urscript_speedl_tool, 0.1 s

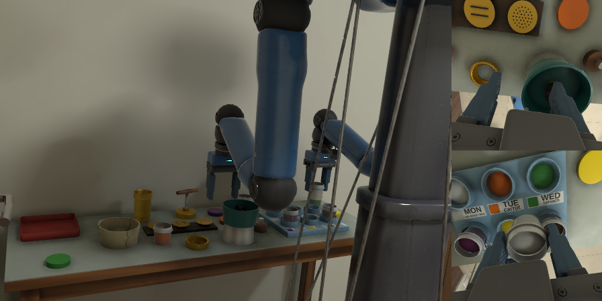R 331 363 1353, 0 100 1, 90 0 43, 53. L 20 356 1172, -1 100 6, 93 -1 36, 66. Base. Camera 488, 2 19 98, 100 -8 0

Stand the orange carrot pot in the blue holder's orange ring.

speedl(in_tool([0.072, -0.141, 0.003, -0.02, -0.04, 0.00]), a=5) # right
rq_move(128) # right
speedl(in_tool([-0.015, -0.226, 0.009, 0.07, -0.05, 0.01]), a=5) # left
rq_move(77) # left
set_base([0.000, 0.000, 0.00])
